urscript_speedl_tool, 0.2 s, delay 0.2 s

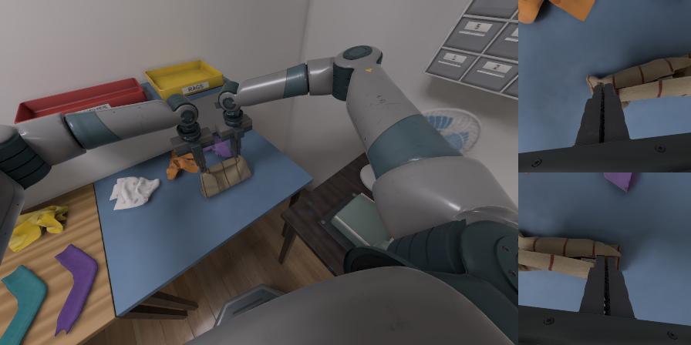R -96 514 546, -4 100 6, 82 0 57, 3. L -224 513 464, -3 100 6, 86 0 50, 2. Base. Head -23 49. Camera 649, 0 76 65, 100 0 0

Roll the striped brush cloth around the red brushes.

speedl(in_tool([0.005, -0.003, -0.012, 0.00, 0.00, 0.00]), a=5) # right
rq_move(246) # right
speedl(in_tool([0.002, 0.001, -0.012, 0.00, 0.00, 0.00]), a=5) # left
rq_move(253) # left
set_base([0.000, 0.000, 0.00])
set_head([0.00, 0.00])
